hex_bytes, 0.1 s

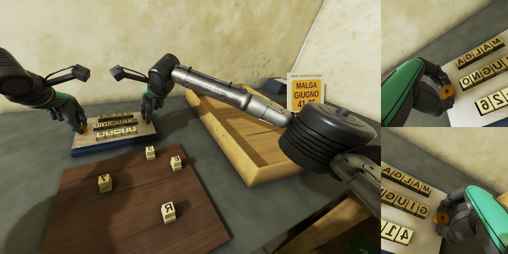R -128 286 444, -15 99 -4, -33 -1 95, 21, tips 14 28 124, 25 64 126, 6 65 125, -10 41 58, -21 40 53. L -309 284 363, 13 99 5, 43 -1 -90, 22, tips 16 -28 124, 23 -65 125, 6 -65 125, -10 -41 58, -21 -41 53. Base. Head -13 14. Camera 328, 5 58 82, 100 -9 0

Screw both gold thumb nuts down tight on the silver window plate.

8047FE7FA7A8805A58EEF80F7FD8018008008008008008007FA80A7EE8008008008008008007AB7F4A2BECC8008008008008008008008008008017F77F07FE7FB7F4800800800800800
